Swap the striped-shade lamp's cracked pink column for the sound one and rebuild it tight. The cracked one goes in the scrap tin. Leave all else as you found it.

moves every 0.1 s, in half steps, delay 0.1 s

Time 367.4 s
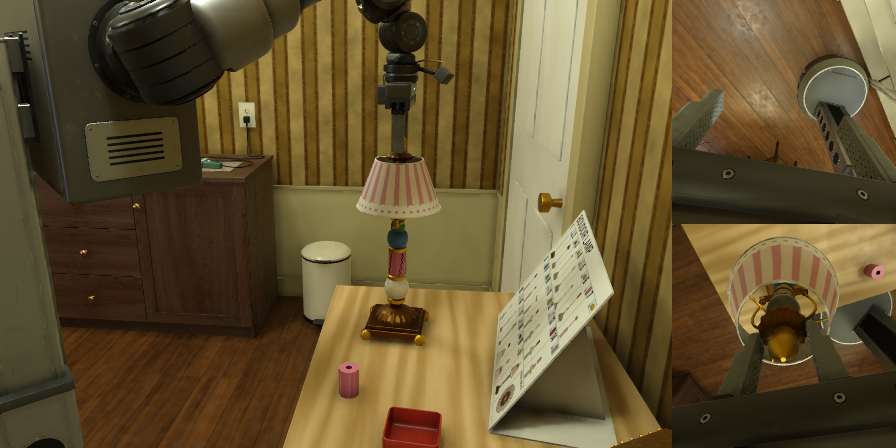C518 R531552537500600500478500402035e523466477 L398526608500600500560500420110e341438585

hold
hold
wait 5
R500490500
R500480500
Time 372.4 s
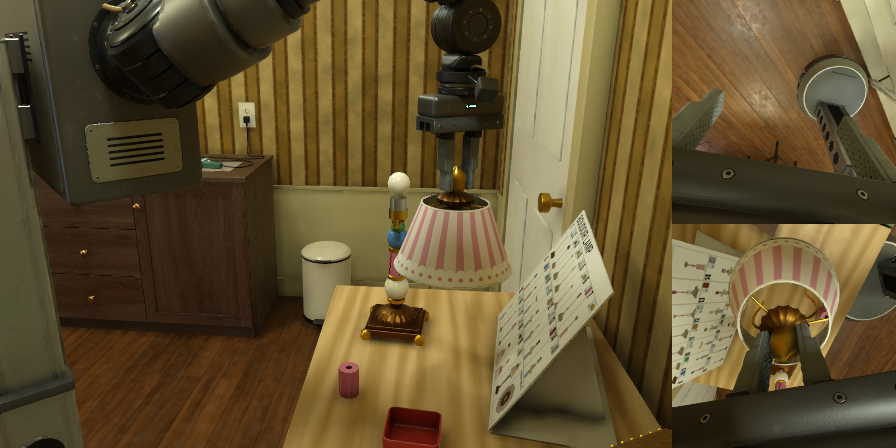C518 R545555449500600499406499466024e539469390 L398526608500600500560500420110e341438585

R535582418500534500500
R536584420498534500500
R540588422498534500500
R543588431500534498500e491570457
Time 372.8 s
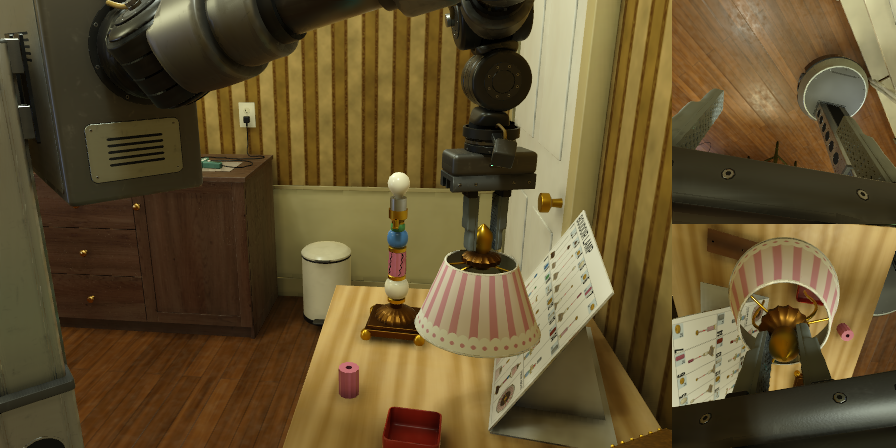C518 R552572433499600499401499488024e537483378 L398526608500600500560500420110e341438585

R548592436500536498500e493570463
R554592442500534498500e497566479
R557592451500532498500e501566492
R555580465500528498500e506552503
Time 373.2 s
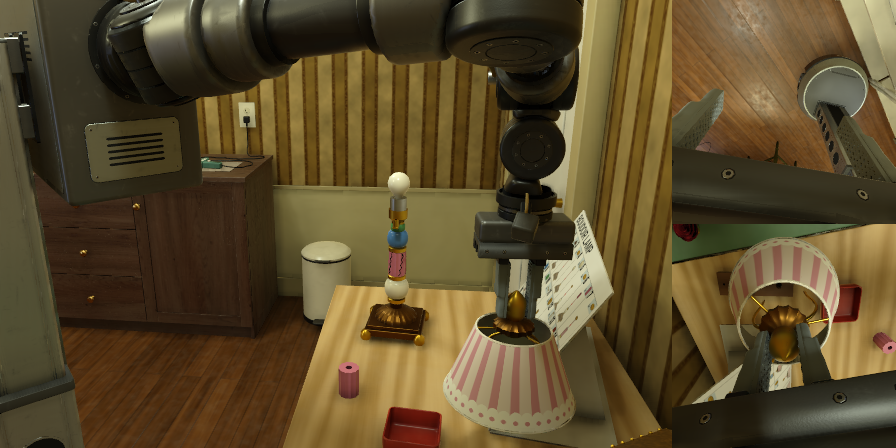C518 R561590420499600499401499512024e536496372 L398526608500600500560500420110e341438585

R549564478500524498500e510536517
R539542491500518498500e512518520
R527526497500512500500e510516517
R512510502e505508509
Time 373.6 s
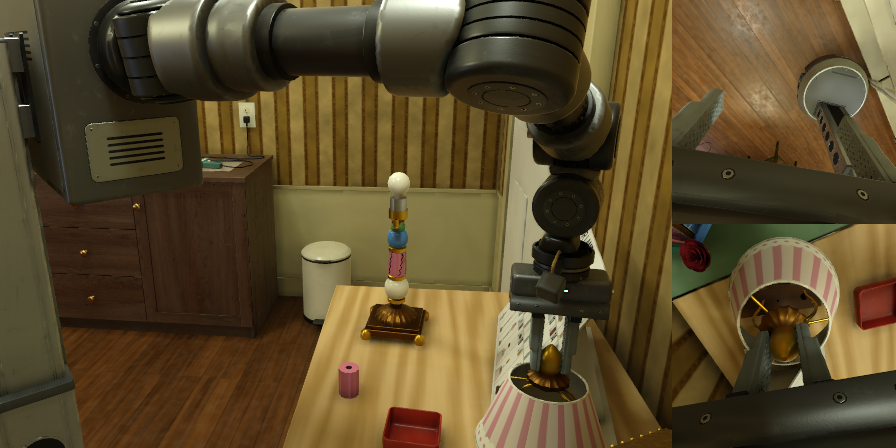C518 R570602415500600499404500527024e538501375 L398526608500600500560500420110e341438585

R504502502e503500504
R500498502500500498500e500498500
hold
hold
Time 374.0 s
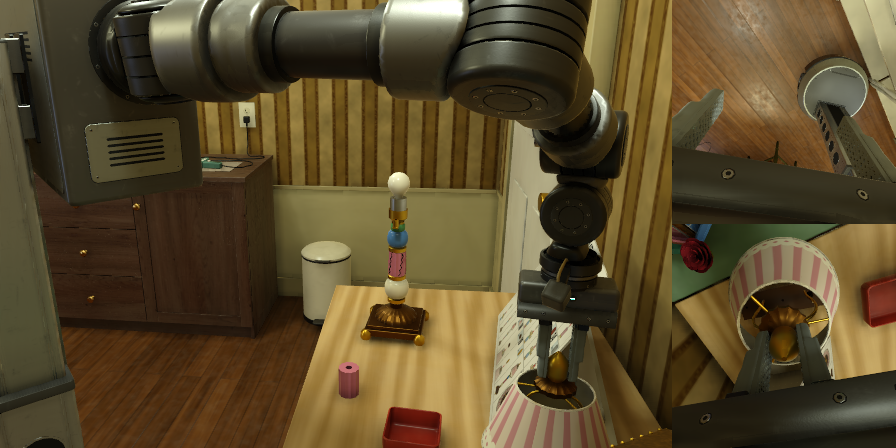C518 R571603416500600499404500528024e539502376 L398525608500600500560500420110e341438585

hold
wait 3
R500498502
hold
hold
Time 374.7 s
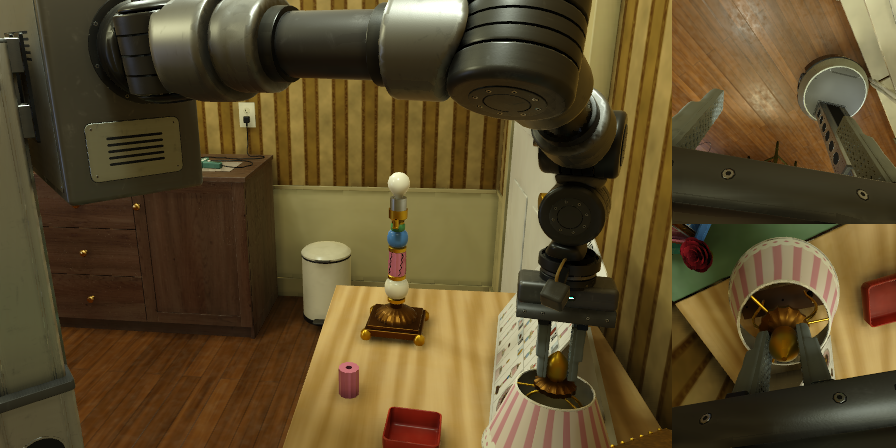C518 R571603416500600499404500528024e539502376 L398526608500600500560500420110e341438585

R500498500
hold
R502498500
R512500500
R524502499500502500500
R545508498500504500500
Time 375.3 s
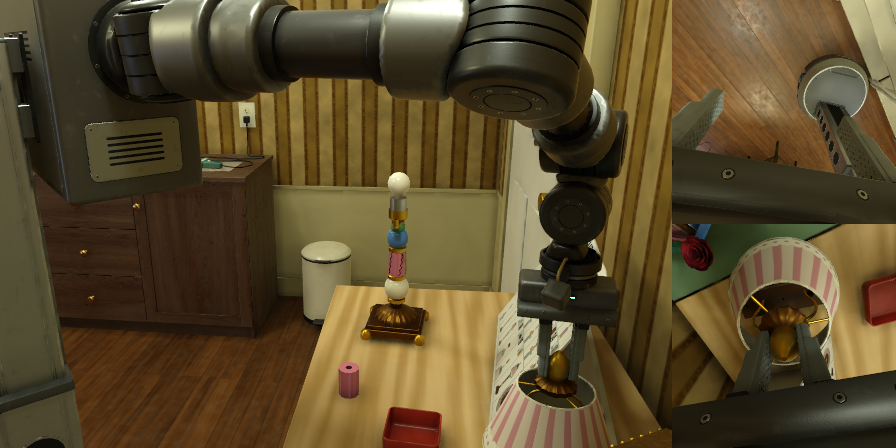C518 R572603416500600499404500528024e539502377 L398526608500600500560500420110e341438585

R555516499502504500500
R546524500
R524528499500502498500
R508524499
